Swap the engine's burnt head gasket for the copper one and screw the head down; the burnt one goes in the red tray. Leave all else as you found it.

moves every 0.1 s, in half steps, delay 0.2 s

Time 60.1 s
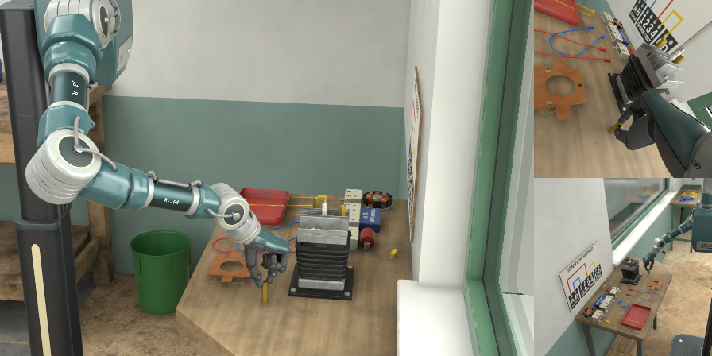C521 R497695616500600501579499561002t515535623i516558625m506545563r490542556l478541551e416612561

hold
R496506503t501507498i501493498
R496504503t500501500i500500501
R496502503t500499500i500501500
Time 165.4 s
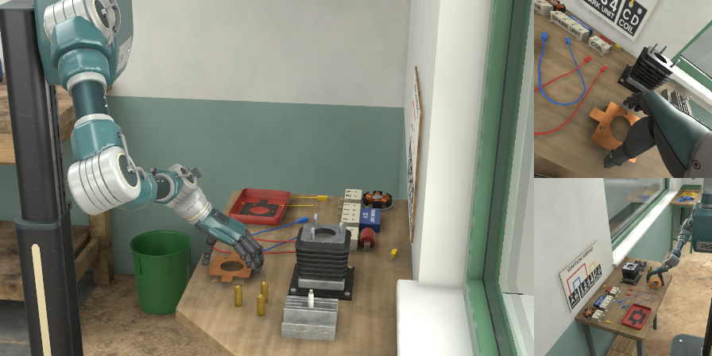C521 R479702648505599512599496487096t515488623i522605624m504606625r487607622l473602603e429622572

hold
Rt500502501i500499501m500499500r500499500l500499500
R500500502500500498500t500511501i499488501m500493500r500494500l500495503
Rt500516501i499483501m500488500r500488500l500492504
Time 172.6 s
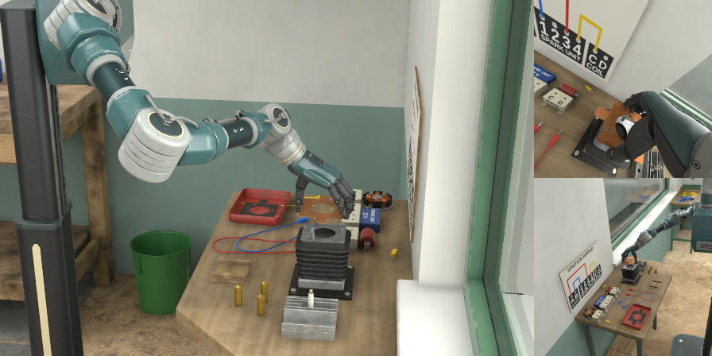C521 R529666640505599514599497487083t515499624i521597625m504595625r487596621l473593608e451606571

R496506503500500500500
hold
hold
hold
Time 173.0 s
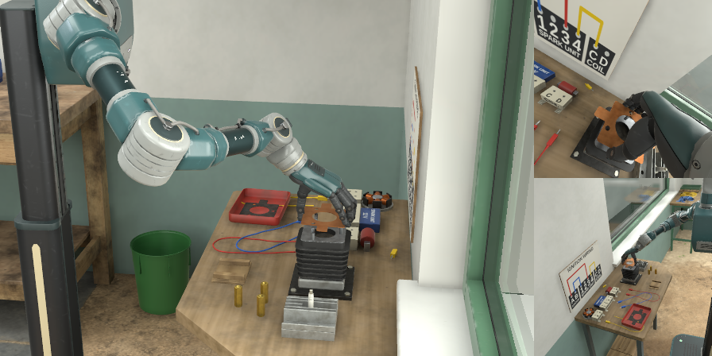C521 R529669640505599514599497487083t515499624i521597625m504595625r487596621l473593608e451607571

R496502501498500498500
R496506499495500495500
R496510499
R498510500
R498510500
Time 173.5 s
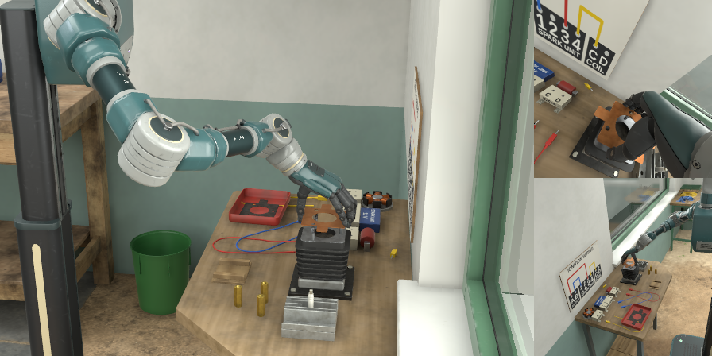C521 R528670640507599512599494487083t515499624i521597625m504595625r487596621l473593608e450608572

R498512502
R496512503
R496510503
hold
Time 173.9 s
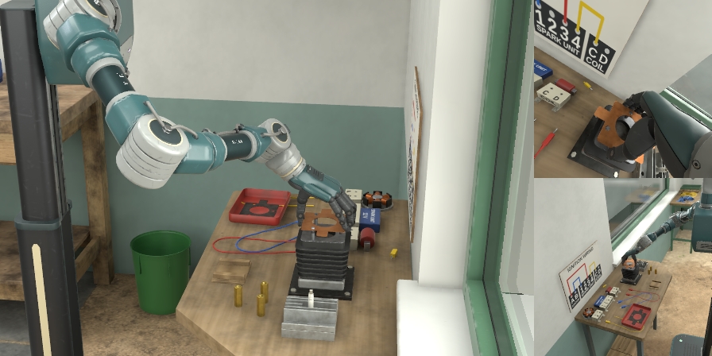C521 R528673640507599512599494487083t515499624i521597625m504595625r487596621l473593608e450609572

hold
hold
R500502502t499511501i500492501m500498500r500498500
R500504502t500502500i500498500m500499500r500499500
Rt500499500i500501500m500501500r500501500l500501500
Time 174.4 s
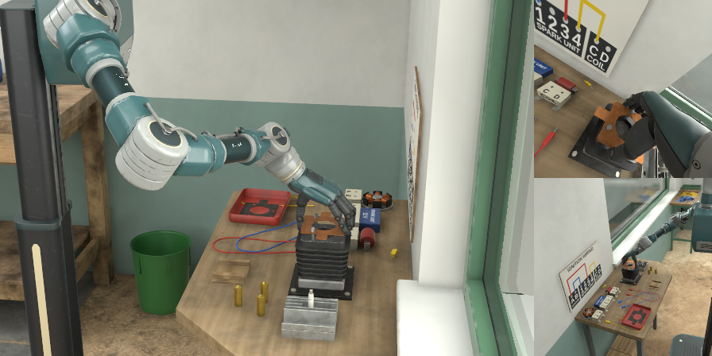C521 R528674640507599512599494487083t515498624i521597625m504595625r487597621l473593608e450610572

R496498501t500499500i500502500m500502500r500502500l500502499
R498482500t500499500i500502500m500503500r500503500l500502499
R498462498498498498500t500499500i500502500m500503500r500503500l500502499
R495440491495490495500t500494500i500506500m500507500r500506500l499508497e498464476
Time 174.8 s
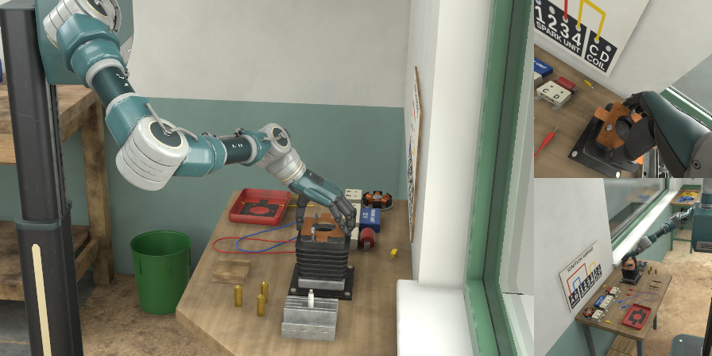C521 R528674640507599512599494487088t515496624i521599625m504597625r487598621l473593608e450609572

R490432475488478488500t500492499i500506499m500508500r500507500l500510495
R483452440473454472500l500508496
R474482411457430460500l499507496
R470510395445416468500l498506497
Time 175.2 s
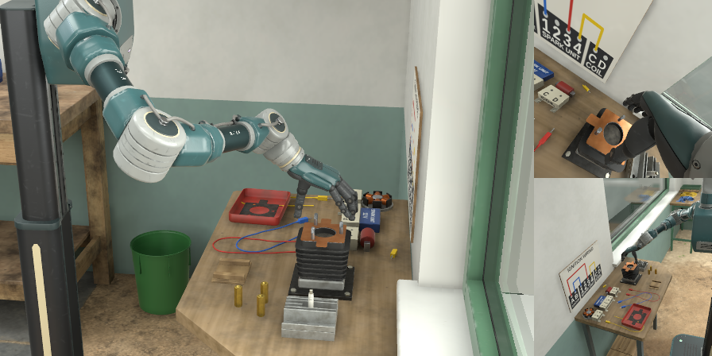C521 R528661633516599505599484505096t515488623i521606624m504606625r487606621l474599605e446601564

R473524405441416483500
R486524433457438495500
R495518464478460503500
R495514479489474506500e509464495
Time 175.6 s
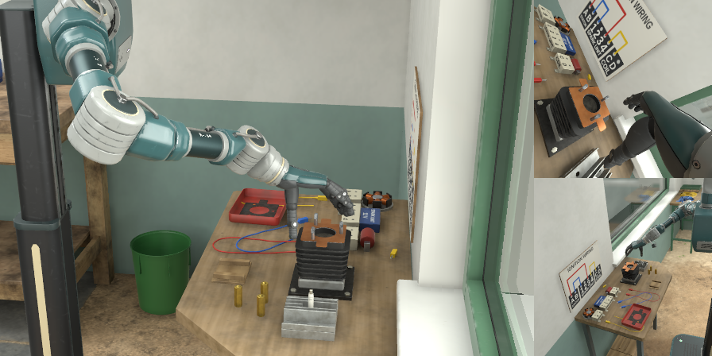C521 R523664614534593485579481558096t515488623i521606624m504606625r487606621l472604602e434588555

R495510479493476505500e512464496
R491512479493476505500
R491512481491476507500
R493512481491478507500
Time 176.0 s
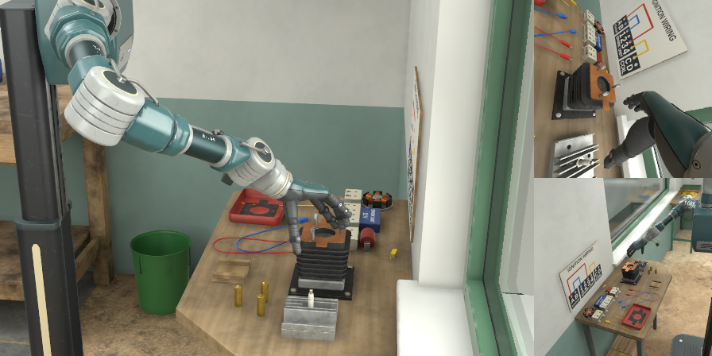C521 R523667609534593484566488574096t515488623i521606624m504606625r487606621l472605602e436581554

R496514484493476505500
R494514485492478503500
R494514487494482501500
R494516485496486499500
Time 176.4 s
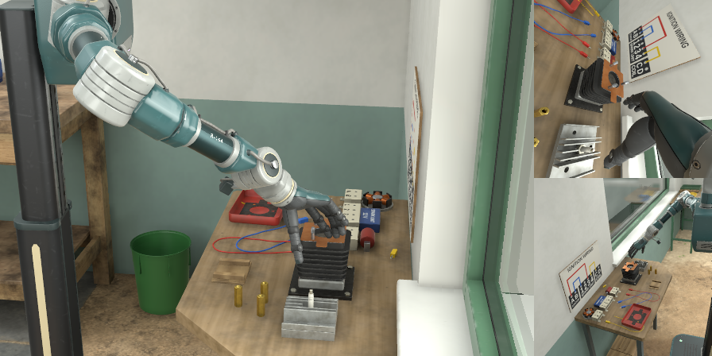C521 R522670604533593485553495585096t515488623i521606624m504606625r487606621l472605602e443572556

R496514484495486497500e530476514
R494514487495486497500e515494506
R490518489497486496500e507504503
R490518489497486496500e509506505
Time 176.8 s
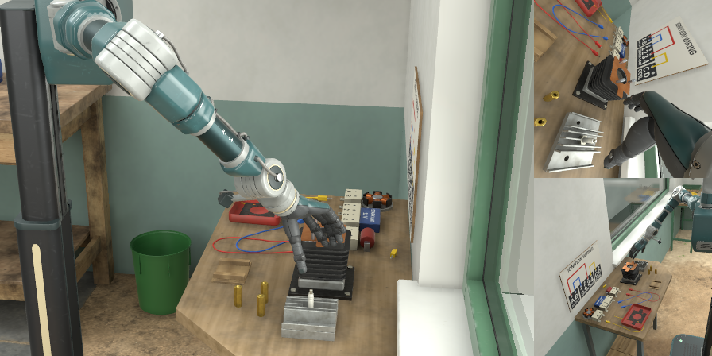C521 R522672601536592485544497590096t515488623i521606624m504606625r487606621l472605602e449566558

R492518489497484496500e511504504
R496514490497484496500
R496514488497486496500
R496514488495486497500
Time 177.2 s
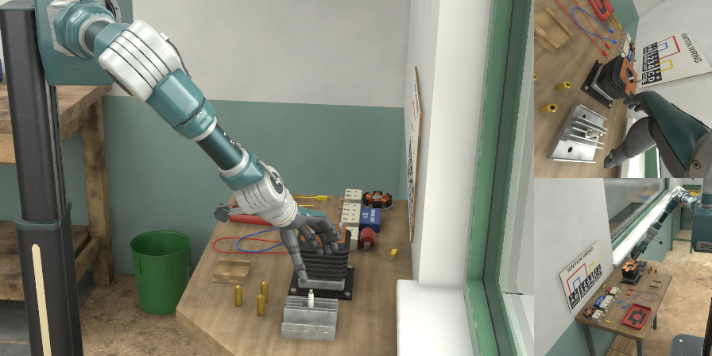C521 R520676598540591488533498594096t515488623i521606624m504606625r487606621l472605602e450567559

R494516487495486497500e500516502
R494522489497484494500e498524500
R495532491499484494500e496534501
R495530495499486494500e503534504
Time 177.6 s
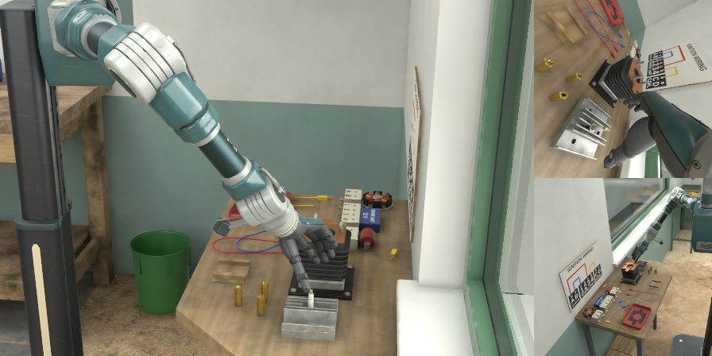C521 R520679595543590490523500597096t515488623i521606624m504606625r487606621l472605602e450570559

Re498518500
R498500502
hold
hold
